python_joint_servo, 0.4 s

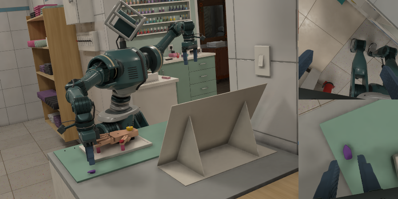R joints 72 70 -65 37 -100 90 -92, 405 -700 61, 0 1 -100, -84 55 0, 31. L joints -9 120 36 124 -51 92 -133, 307 281 278, 0 0 -100, 0 -100 0, 110. Torso joints 388. Base. Camera 1291 -1471 529, -59 78 -22, 81 58 -11
right.servo_j([1.258, 1.224, -1.137, 0.640, -1.739, 1.570, -1.599])
right.gripper.move(0.031)
left.servo_j([-0.160, 2.101, 0.634, 2.171, -0.895, 1.599, -2.317])
left.gripper.move(0.110)
torso.move(0.388)
base.move(0.000, 0.000, 0.000)

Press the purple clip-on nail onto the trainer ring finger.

right.servo_j([1.236, 1.215, -1.137, 0.625, -1.731, 1.546, -1.606])
